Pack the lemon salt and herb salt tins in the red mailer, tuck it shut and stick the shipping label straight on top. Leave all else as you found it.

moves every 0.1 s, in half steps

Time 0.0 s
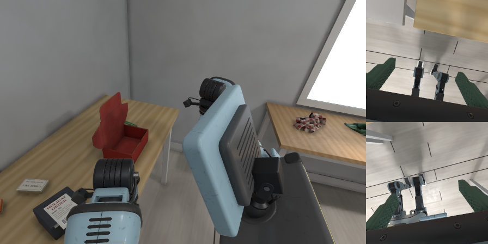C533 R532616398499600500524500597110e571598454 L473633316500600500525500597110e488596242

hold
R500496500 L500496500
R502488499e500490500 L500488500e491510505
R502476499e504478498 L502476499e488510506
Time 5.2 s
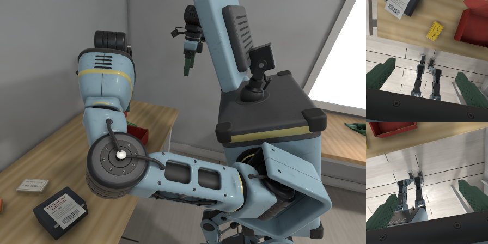C533 R514567462499600500521500598110e557549513 L457584378500600500522500598110e476563309

B519463502
B518464503
B517466503
B516468502
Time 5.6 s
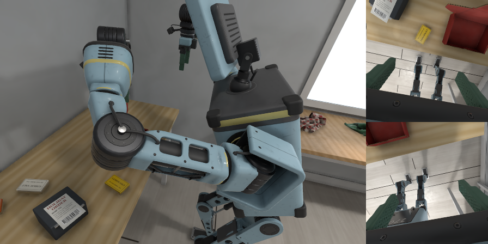C533 R510567477499600500521500598110e552549530 L454584392500600500521500598110e473563325

B515470502
B514472502
B513475502
B512478501
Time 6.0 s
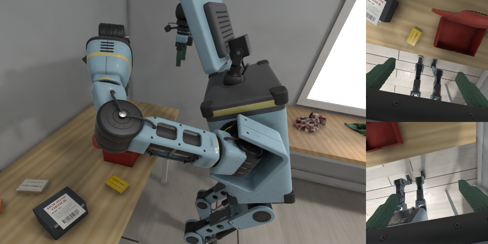C533 R506567491499600500520500598110e548549543 L450584406500600500521500598110e470563338

B510481501
B508484501
B506487501
B505490501
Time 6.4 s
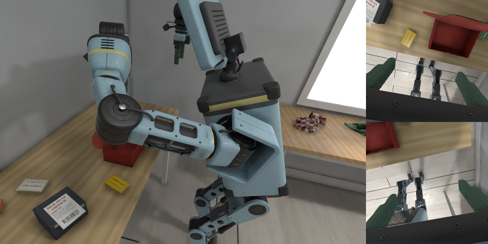C533 R504567497499600500520500598110e545549550 L448584412500600500520500598110e468563345

B503494501
hold
hold
hold
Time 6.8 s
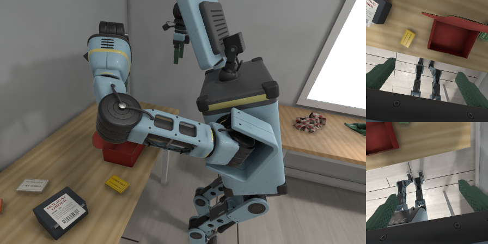C533 R503567498499600500520500598110e544549552 L448584413500600500520500598110e467563347

hold
hold
E501501
E510516
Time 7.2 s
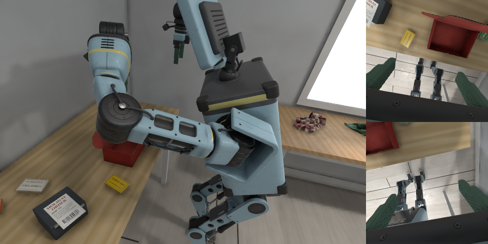C533 R503567498499600500520500598110e544549552 L448584413500600500520500598110e467563347

E527541
E542564
E547571
E536555
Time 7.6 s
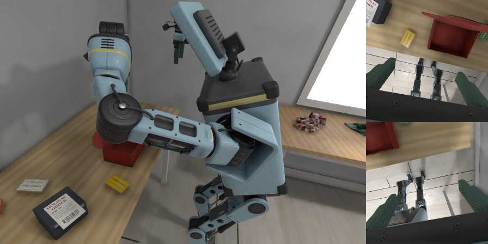C533 R503567498499600500520500598110e544549552 L448584413500600500520500598110e467563347

hold
hold
hold
hold
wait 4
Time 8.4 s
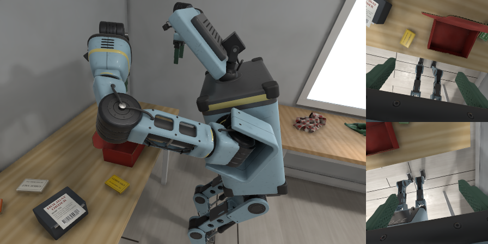C533 R503567498499600500520500598110e544549552 L448584413500600500520500598110e467563347

L503502504504498497500
L508502507507496494500
L513504512511494492500e502502489
L520504516516490488500e503502483
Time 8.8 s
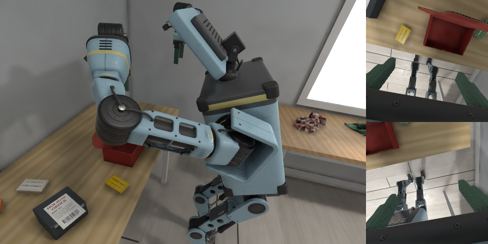C533 R503567498499600500520500598110e544549552 L450585415505600506516493598110e467563346

L525502519519486486500e502508479
L531500522523482481500e499510478
L536496527525480474500e502508473
L541492530528476468500e504510471
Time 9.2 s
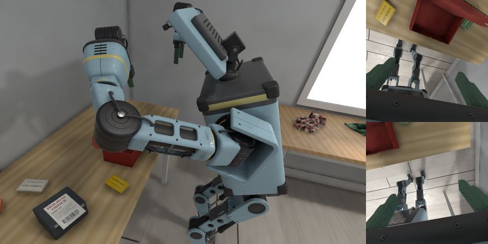C533 R503567498499600500520500598110e544549552 L456584420516596522503477597110e468565341

L545484531529472463500e505512466
L551474530530470457500e507512464
L553464530530466449500e508518460
L551452528530462440500e509520457
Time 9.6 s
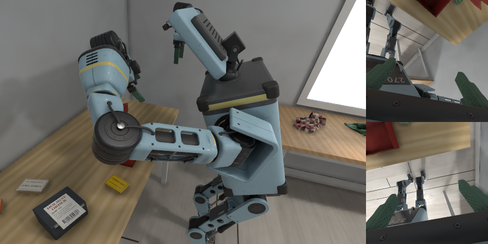C533 R503567498499600500520500598110e544549552 L466579427536580548471461587110e469567334

L548442525529460433500e510520459
L543428520525460425500e513518456
L532418516523460417500e515518456
L518410508520460410500e517518455
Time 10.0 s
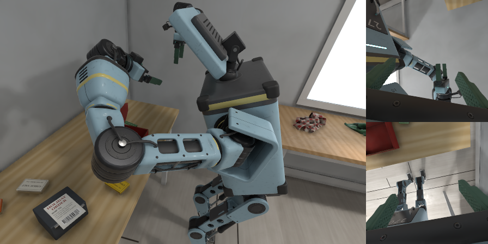C533 R503567498499600500520500598110e544549552 L476562431552538577424479562110e472571324

L504410499517460405500e521518453
L488408492515462397500e524520450
L470412484512466393500e525524452
L452422477511470389500e525520456
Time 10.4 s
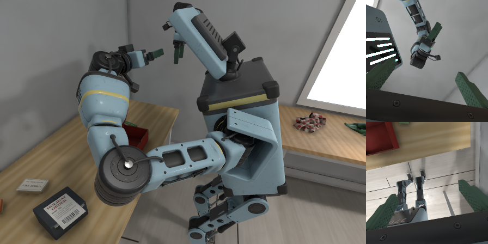C533 R503567498499600500520500598110e544549552 L472543429540493591417540539110e477575314

L437436470511472385500e529516455
L425452465510476383500
L418472460510478383500
L413496457510480383500
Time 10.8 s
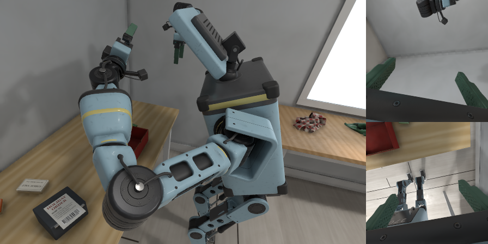C533 R503567498499600500520500598110e544549552 L455534421503466594470590533110e484579305

L414514453511482387500
L418534452511482389500
L427550452510484394500
L437566452511484398500
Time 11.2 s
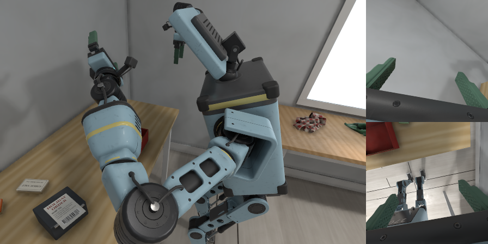C533 R503567498499600500520500598110e544549552 L438543411464473589541581542110e491581297

L449576453510482404500
L462584455510482410500
L475586458509484416500
L488584462509484425500
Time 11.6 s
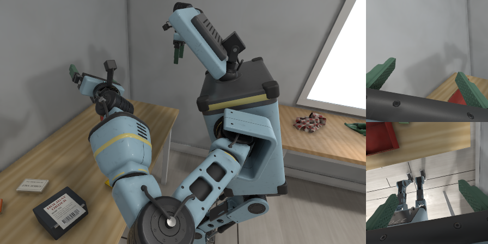C533 R503567498499600500520500598110e544549552 L431561401442498582575537554110e498582291

L499580465506484431500
L504574469506486440500
L508566472505488446500
L512558477503488454500
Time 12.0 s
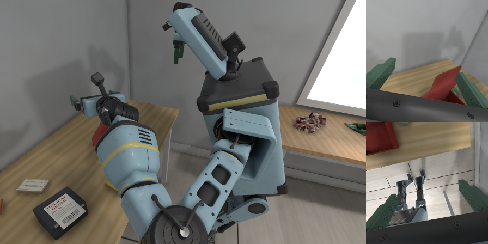C533 R503567498499600500520500598110e544549552 L433577394438521575577500564110e503583288

L512546481501490465500
L511534485501492473500
L508524490500496482500
L505512495500498490500
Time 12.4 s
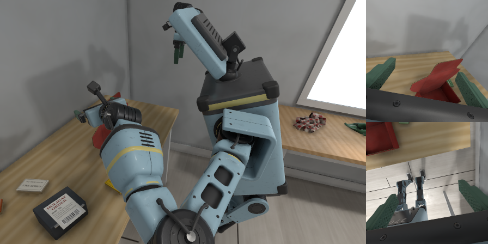C533 R503567498499600500520500598110e544549552 L435583391439532573573486567110e506584286

hold
L500500500
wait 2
R487522499500502502500 L502518500494498493500
R472546496501504506495 L504538499487498486495
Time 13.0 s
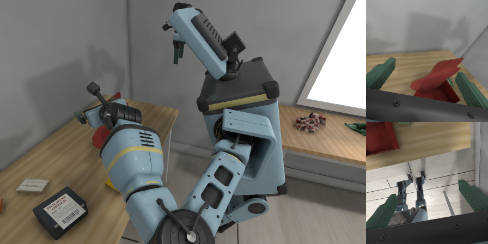C533 R502568498499600500520500598110e544550552 L435585391439534571572485568110e506584286

R456572495504504507500 L508560498482496481500
R447588493504506509497e483528506 L510574498477496476496
R443596492504508511500e480528504 L512580498474496475500
R443594494504508511497e476532503 L511578496474496475497
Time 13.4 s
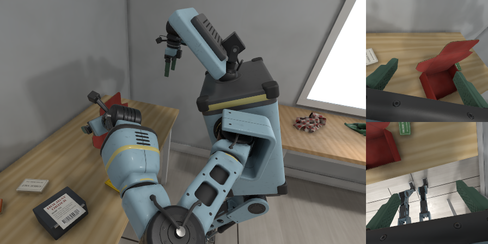C533 R492586497492600503525499597102e540556553 L438600391445555563567485572102e502584288

R443594494504506511500e473530499 L511578496474494473500
R443596494502506512497e473532498 L511580496474494473497
R443594494502506512500e473532498 L513576495474496475500
R443594494504508511497 L513576495474496473497
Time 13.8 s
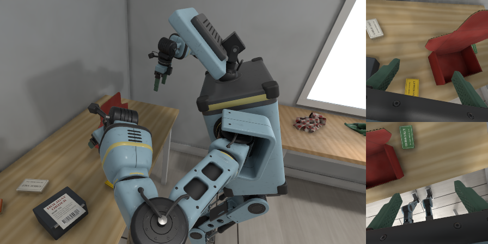C533 R479607495485599506529499596096e534563553 L440617389455575549562487577096e496585293

R443594492504508511500 L513576495474494473500
R443594492504506511497 L515576495474494475497
R443594494505506513500 L515576495474496475500
R443594494503506514497e463534481 L515574495474496475497
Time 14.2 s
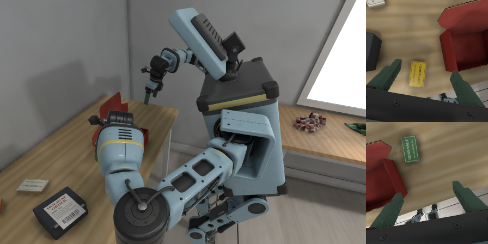C533 R467627493478597510534498594090e525571550 L444633388470590531557491582090e488588300

R443594494502506512500 L515574495474494473500
R441594494504508511496 L515574493474494473497e464510542
R442594496504508511500 L515572493474496475500e467512540
R443590494505506513500 L515568495477496476500e468516543
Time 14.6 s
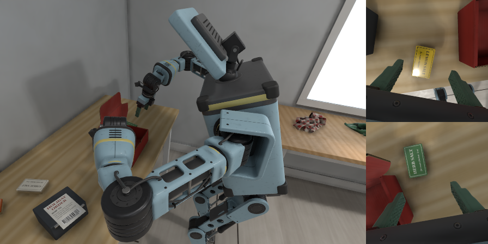C533 R455647491471595513539499592083e516580544 L447649387488599512552496585084e481591308

R454574495502506512500 L513558495479496480500
R467556497502504508500 L509542496485496485500
R481528498 L505522497492498491500
R494510499 L502508500497500496497
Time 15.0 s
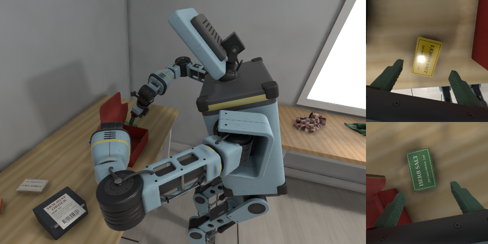C533 R448659490467593515542500591083e511587540 L449658386500600500550500587084e477594314

L500500500500500500497
hold
R500500500 L500500500500500500500
hold
hold
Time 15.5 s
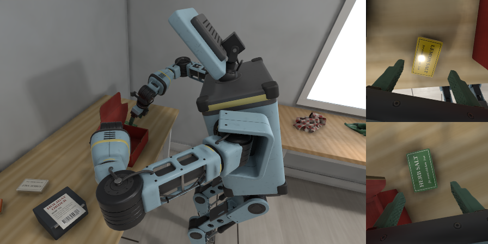C533 R447660490466593515542500591083e512587540 L449659386500600500550500587081e476594314

R494516501 L500518500
R486534501 L498538498
R482548502 L497552496
R478550505500500502489 L499558496500500500491
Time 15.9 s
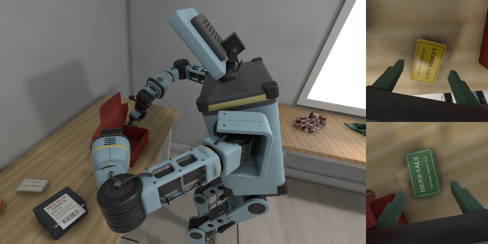C533 R445666490466593515542500591083e510590538 L449665386500600500550500587081e477597315

R481548508 L500554498
R485538505 L500544500
R493522504 L500526502
hold
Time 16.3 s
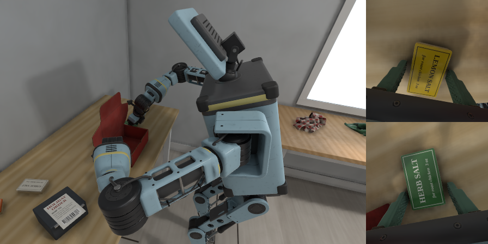C533 R442674491466593515542501591072e509595536 L449675386500600500550500587072e477602316

hold
R500500500500500500470 L500500500500500500470
hold
hold
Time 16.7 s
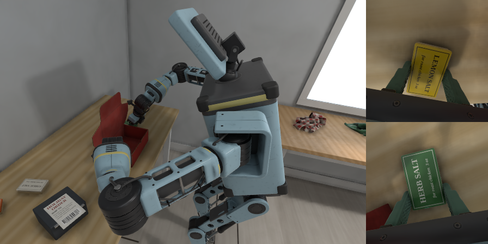C533 R442674491466593515542501591055e509595536 L449675386500600500550500587056e477602316

hold
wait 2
R508480498 L500480500e500484498
R520458496 L502460500e499474494
R538432494500498500500 L500446500500496500500
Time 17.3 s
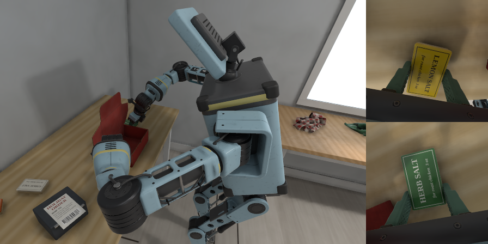C533 R443670491465593515542501591055e510592537 L449671386500600500550500587055e477599316

R555424490500494498500 L502444500500492500500
R558416486500492500500e526448527 L500436500500482500500
R556422476500490500500 L502438500500476500500
R540440459500488500500 L500442500500472500500
